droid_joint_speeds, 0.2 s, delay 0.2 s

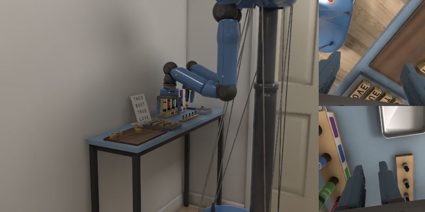R joints 40 -3 110 1 -102 -114, 350 -440 100, 8 -5 -100, -96 27 -9, 24. L joints -19 -9 121 0 -110 -61, 364 118 131, 5 -2 -100, 98 17 4, 94. Torso joints 765. Base. Camera -67 2035 531, 24 -95 -18, -97 -24 0

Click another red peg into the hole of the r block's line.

[0.59, 0.48, -0.64, 0.02, 0.08, -0.59, 0.74, 0.00, 0.00, 0.00, 0.00, 0.00, 0.00, 0.00, 0.000, 0.000, 0.000, 0.00]
